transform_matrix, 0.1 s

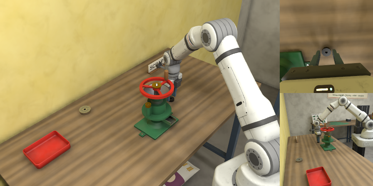R 16 -599 848, 1 1 -100, -94 -34 -1, 41. Base. Camera 644 321 1709, -35 -72 -60, -88 46 -3
matrix: 0.336 -0.942 0.006 0.016 -0.942 -0.336 0.007 -0.599 -0.005 -0.008 -1.000 0.848; gripper: 0.041
base: 0.000 0.000 0.000

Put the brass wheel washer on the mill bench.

matrix: 0.336 -0.942 0.003 0.017 -0.942 -0.336 0.015 -0.599 -0.014 -0.008 -1.000 0.891; gripper: 0.045
